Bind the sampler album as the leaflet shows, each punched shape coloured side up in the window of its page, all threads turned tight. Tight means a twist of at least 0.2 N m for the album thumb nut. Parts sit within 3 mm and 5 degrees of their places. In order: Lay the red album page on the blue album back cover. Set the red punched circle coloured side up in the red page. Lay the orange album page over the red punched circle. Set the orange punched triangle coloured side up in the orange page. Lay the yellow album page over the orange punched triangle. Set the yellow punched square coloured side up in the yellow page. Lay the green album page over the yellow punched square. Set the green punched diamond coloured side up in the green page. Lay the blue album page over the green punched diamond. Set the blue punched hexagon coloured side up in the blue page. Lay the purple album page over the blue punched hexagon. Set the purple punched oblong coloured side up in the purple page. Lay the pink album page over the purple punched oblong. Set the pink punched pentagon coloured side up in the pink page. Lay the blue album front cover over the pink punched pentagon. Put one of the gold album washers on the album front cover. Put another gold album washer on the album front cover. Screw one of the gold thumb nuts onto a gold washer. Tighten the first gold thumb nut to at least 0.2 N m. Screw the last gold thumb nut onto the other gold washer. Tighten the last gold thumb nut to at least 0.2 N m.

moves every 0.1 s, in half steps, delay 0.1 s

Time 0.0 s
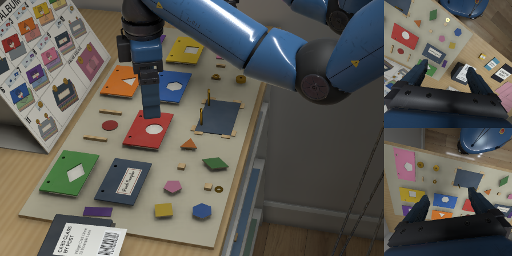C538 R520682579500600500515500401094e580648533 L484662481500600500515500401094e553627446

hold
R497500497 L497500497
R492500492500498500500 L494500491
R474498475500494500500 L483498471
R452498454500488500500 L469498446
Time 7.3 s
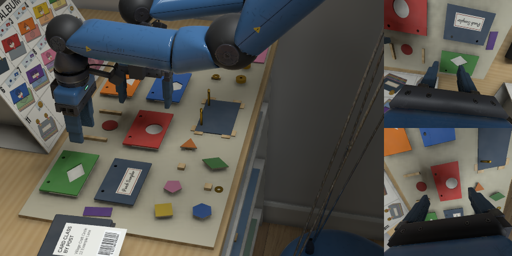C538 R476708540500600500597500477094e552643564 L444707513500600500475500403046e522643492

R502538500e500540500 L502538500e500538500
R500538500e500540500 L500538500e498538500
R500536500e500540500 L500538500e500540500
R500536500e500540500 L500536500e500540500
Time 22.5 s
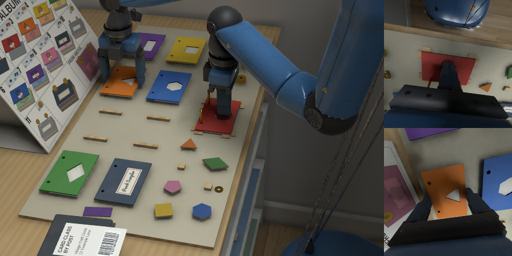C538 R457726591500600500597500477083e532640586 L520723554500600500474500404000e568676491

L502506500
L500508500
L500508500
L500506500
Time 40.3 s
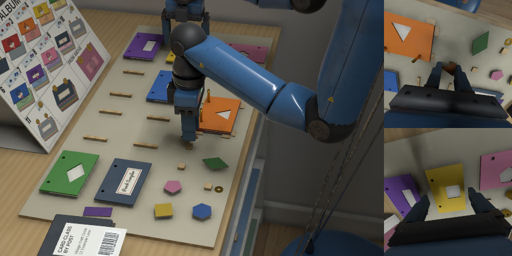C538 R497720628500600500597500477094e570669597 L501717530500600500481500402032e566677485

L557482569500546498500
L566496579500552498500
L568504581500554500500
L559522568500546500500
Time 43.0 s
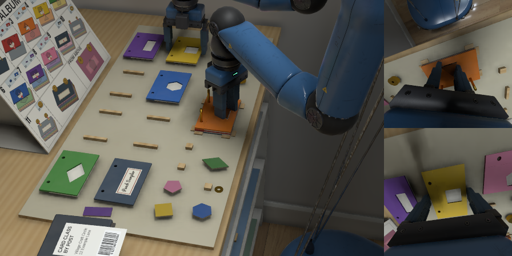C538 R497726629500600500597500477088e570669597 L521724555500600500432500427032e568676491

L500500500500500500508
hold
R502498500500500500492
hold
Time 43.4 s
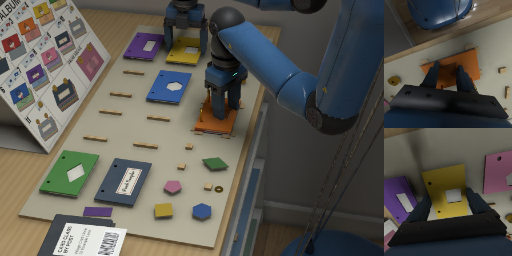C538 R497726629500600500597500477084e570669597 L521724555500600500432500427042e568676491

hold
R500500500
hold
R500500500500500500490
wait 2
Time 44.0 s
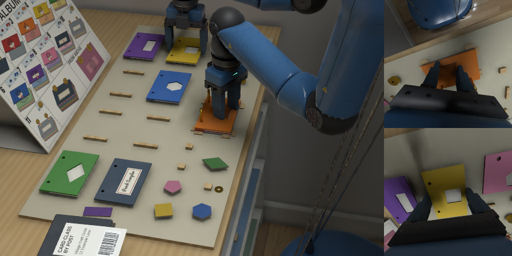C538 R497726629500600500597500477083e570669597 L521724555500600500432500427040e568676491

R501486498 L500492500
R502468491 L499486496500498500500
R507450468 L494484483500494500500
R515440441 L486486464500490498503
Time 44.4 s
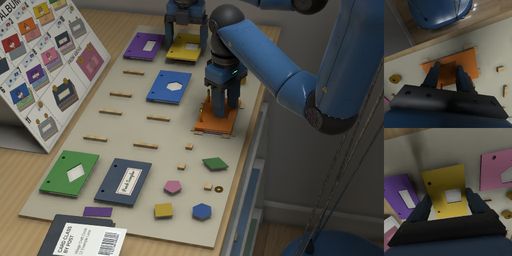C538 R497721627500600500597500477083e571669597 L521722554500600500433500426040e568676491

R522456411 L473490435500480500500
R528482389 L462496408500472500500
R531496376 L454500391498466500500
R532500373 L449500385498464500503
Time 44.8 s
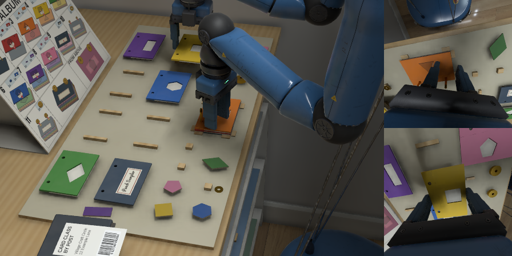C538 R503713607500600500597500477083e577673590 L514721538500600501446501416043e570677485

R532502373 L448500381500462500500
R532502373 L448500381498462500500
R533500375 L448500383498462500500
R533500377 L448500381498462500500
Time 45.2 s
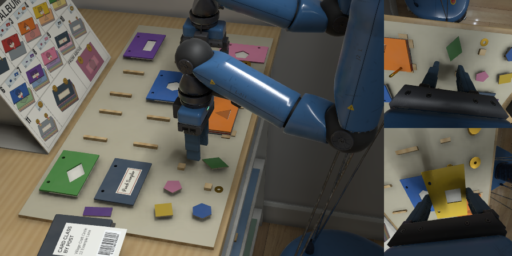C538 R510713579500600501597500477083e586676582 L503721512501600501472501404043e574678480

R529502387 L447500379498462500500
R525502404 L448500383499464502500
R514500437 L451500396499468502500
R507500468 L459500411496472501500
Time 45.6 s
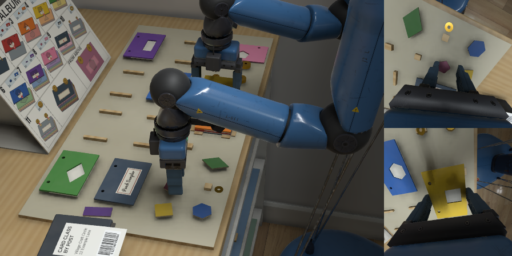C538 R516713556500600501597500477083e590676577 L491721484500600501502501400043e570677478

L472500441496480501500
R501500498 L485500471498490500500
L493498489
hold
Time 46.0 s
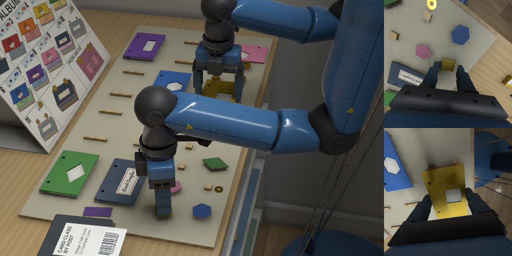C538 R517713555500600500597500477083e590676577 L487721475500600500512500401043e566677477

hold
hold
R500502500
R498506500
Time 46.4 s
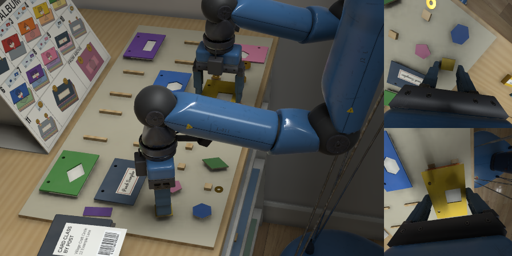C538 R517714555500600500597500477083e590676577 L488721475500600500512500401043e566677477

R500510500
R500512500
R500518500
R500522500
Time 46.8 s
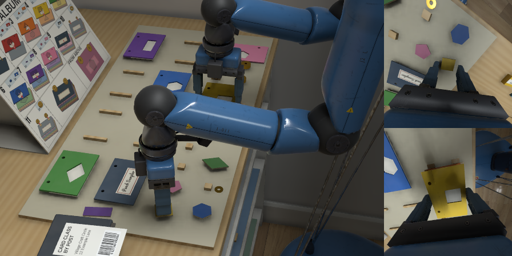C538 R517716555500600500597500477083e591676577 L488721475500600500511500401043e566677477

R500526500 L500506500
R502528500 L502512500
R502524500 L502518501
R502518500 L500520502500500500495
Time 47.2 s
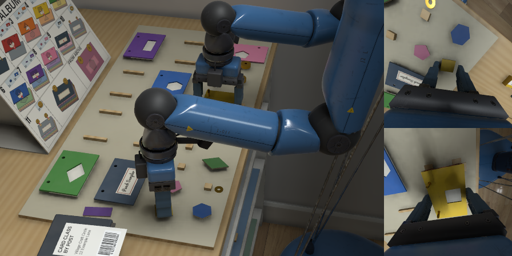C538 R517722555500600500597500477083e592676577 L488723475500600500511500401043e566677477

R500512500 L500514500
R500506500 L500508500
hold
L500500500
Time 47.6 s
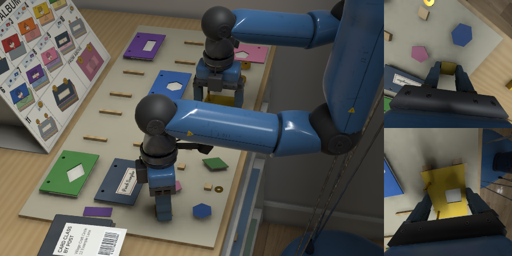C538 R517724555500600500597500477083e592677578 L488726475500600500511500401038e567677477

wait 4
L500500500500500500497
hold
R500500500500500500511
L500498500500500500493
hold
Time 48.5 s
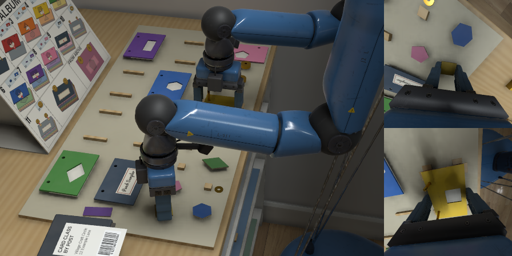C538 R517724555500600500597500477083e592677578 L488726475500600500511500401034e567677477

L500500500500500500496
hold
hold
hold
hold
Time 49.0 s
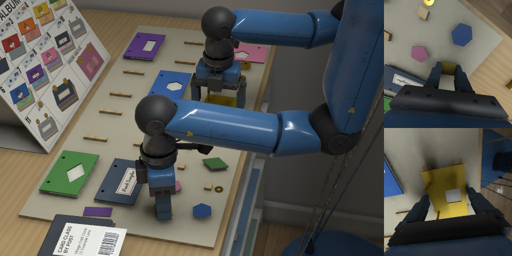C538 R517724555500600500597500477094e592677578 L488726475500600500511500401033e567677477

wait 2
R499486502 L502488501
R495470505 L504478509
R482454521 L514474532500504500500
R464448541 L526478560500508500500
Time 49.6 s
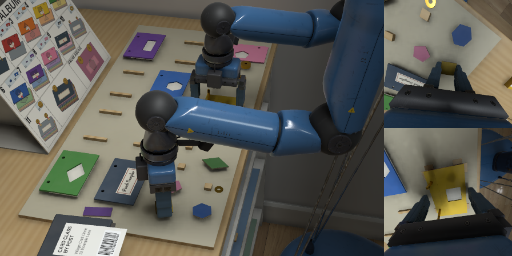C538 R516720556500600500597500477094e590676577 L488723477500600500511500401033e568677478

R445464566 L540486593500512500500
R431486582 L550496618500516500500
R424498589 L554500627502516500500
R424502589 L555500631502516500500
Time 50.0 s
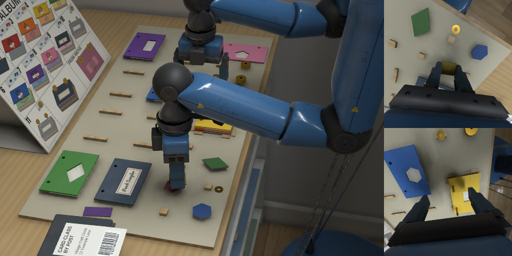C538 R505714568500600499597500477094e581674578 L496720495500600499503499400033e572678479

R431516582 L557500632502518500500
R444530566 L557500631501518498500
R463532543 L557500631501516498500
R481526523 L555500631502516500500
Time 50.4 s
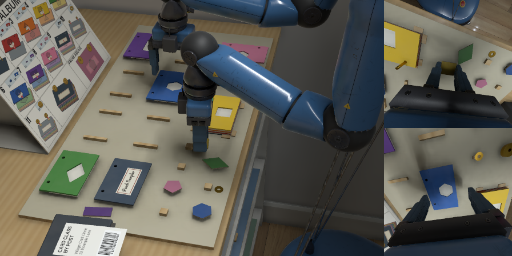C538 R489718586501600499597499477094e567669584 L509720528500600499488499401033e572677483

R494514508 L550500618502516500500
L541500597504512499500
L527500565504508499500
L514500534
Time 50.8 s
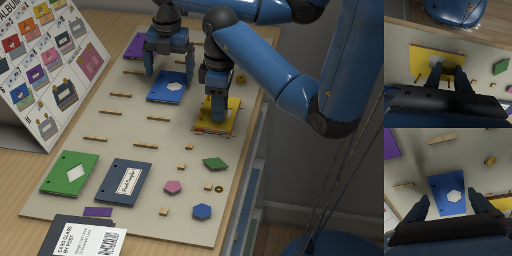C538 R487721588500600500597500477094e566669584 L518720549500600499479499402033e568676489

L505500511500502498500
hold
L500498500500500500500
hold
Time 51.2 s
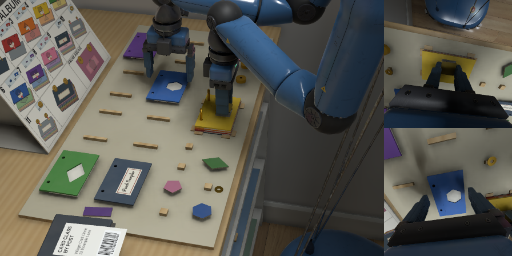C538 R487721588500600500597500477094e567669584 L520720554500600500477500403033e567676491

L500500500
L498506500500502500500
L498510500
L500510500
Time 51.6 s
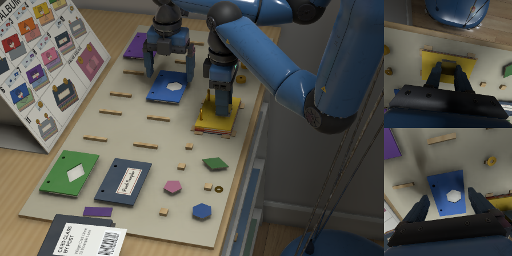C538 R487721588500600500597500477094e567669584 L520721554500600500476500403033e567676491

L500508500
L500506502
L500504500
hold
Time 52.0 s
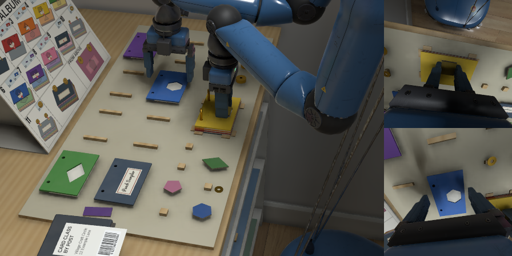C538 R487721588500600500597500477094e567669584 L520723554500600500476500403033e567676491

hold
hold
L500500500500500500510
L502500500500500500508
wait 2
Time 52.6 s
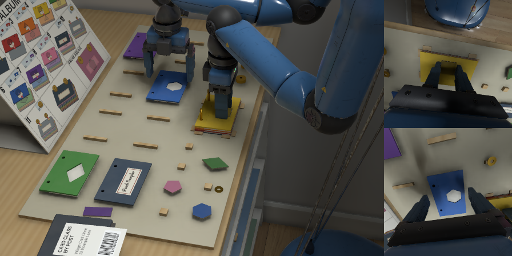C538 R487721588500600500597500477094e567669584 L520723554500600500476500403043e567676491

hold
hold
hold
hold
L500486500
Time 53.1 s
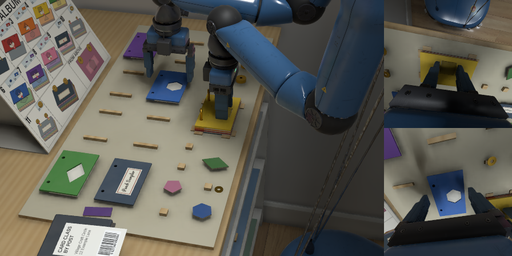C538 R487721588500600500597500477094e567669584 L520723554500600500476500403041e568676491

L498470499500502500500
L486458493500508500500
L469454482500516500540
L441470466500530500540
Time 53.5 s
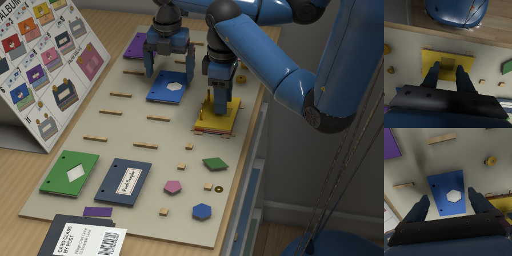C538 R487721588500600500597500477094e567669584 L519718553500600500473500404041e567676492

L417490451500544500540
L401498443500554500540
L393500438500558500540
L391500437500558502528
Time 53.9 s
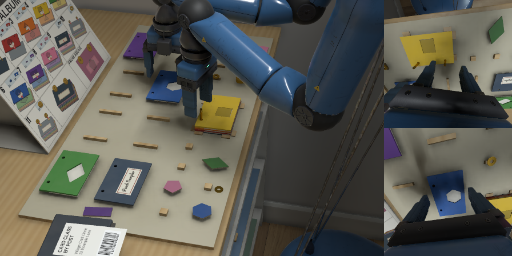C538 R487721588500600500597500477094e567669584 L502714543500600500445501416066e560675493

L393500436499558502500
L393500436499558502500
L391498437500558500500
L391500437500556500500
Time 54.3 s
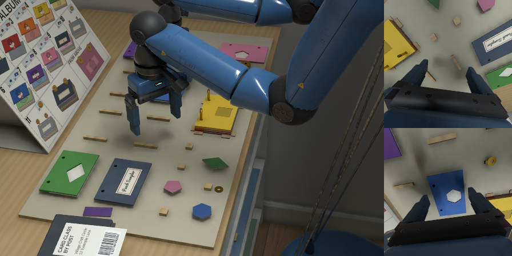C538 R487721588500600500597500477094e567669584 L479714529500600500415500448094e548671493

L389500437499558502500
L391500437499558502500
L393502438500556502500
L405516444500550502500
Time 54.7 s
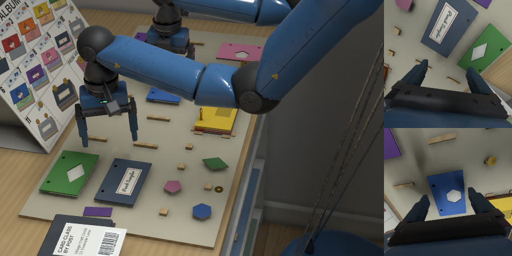C538 R487721588500600500597500477094e567669584 L455714515501600500401501489094e530663492

L419528453499544502500
L448530469499530502500
L474524485500514502500
L491514496
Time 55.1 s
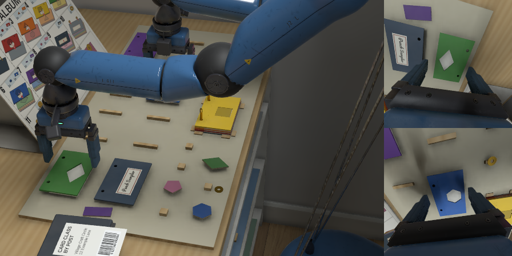C538 R487721588500600500597500477094e567669584 L437720504501600500402501522094e515651489

hold
hold
hold
L500506502
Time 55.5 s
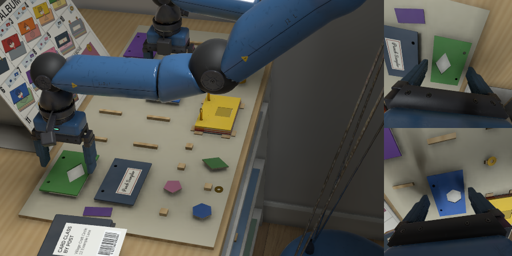C538 R487721588500600500597500477094e567669584 L437721504500600500403500523094e514651489

L500512502500502500500
L500518500
L500520500499500502495
L500516500
